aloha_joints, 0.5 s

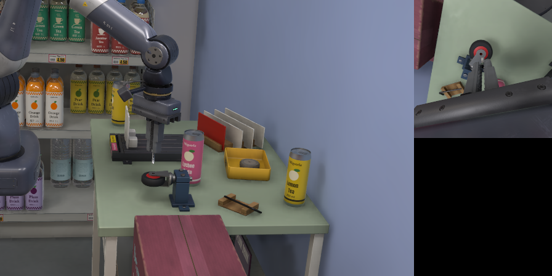R joints 26 29 89 0 62 -67, 447 -192 141, 0 0 -100, -65 76 0, 8. Torso joints 515. Base. Camera 264 -1683 712, 19 92 -34, 98 -17 8
[0.461, 0.511, 1.559, 0.002, 1.074, -1.175, 0.07, 0.515, 0.000, 0.000, 0.000]

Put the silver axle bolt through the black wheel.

[0.465, 0.541, 1.561, -0.002, 1.043, -1.275, 0.00, 0.515, 0.000, 0.000, 0.000]
